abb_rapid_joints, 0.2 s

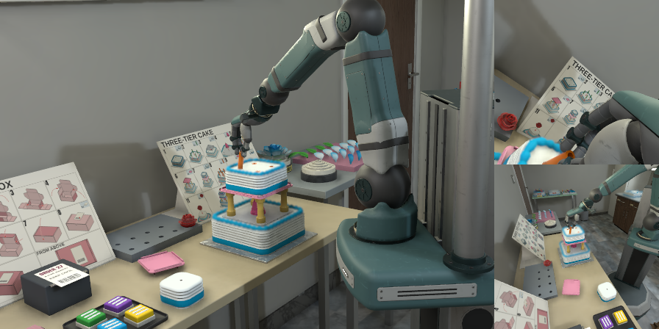R joints 58 5 120 8 -1, 356 -440 1036, 9 -17 -98, 54 -82 19, 5, tips 16 35 125, 24 56 125, 6 55 126. Torso joints 570. Base. Camera 332 1171 1413, 1 -97 -25, -100 1 -5
MoveAbsJ [57.6,4.7,119.6,7.6,-1.4], vmax, fine, tool0;
g_MoveTo 5.1;
Set_thumb [15.7,35.3,124.7];
Set_index [24.2,55.7,125.1];
Set_middle [6.2,55.0,125.8];
Set_torso [569.5];
Set_base [0.0,0.0,0.0];

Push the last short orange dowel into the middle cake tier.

MoveAbsJ [57.5,7.6,114.3,15.3,-2.6], vmax, fine, tool0;
g_MoveTo 0.0;
Set_thumb [15.1,40.5,123.3];
Set_index [23.9,53.8,124.3];
Set_middle [6.0,52.2,124.4];
Set_base [-0.1,0.0,0.0];
